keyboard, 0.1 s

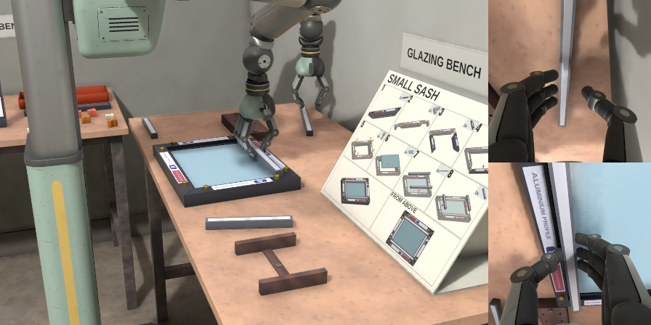R 27 494 1417, -2 100 4, -95 0 -32, 15, tips 0 -17 145, 23 15 146, 0 16 146, -23 16 146. L 205 476 1817, 0 100 0, 100 0 -2, 34, tips 0 27 145, 23 -25 146, 0 -25 146, -23 -25 146. Base. Camera 548, 0 35 94, 100 1 0

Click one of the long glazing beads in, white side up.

R> d1 w2 x15
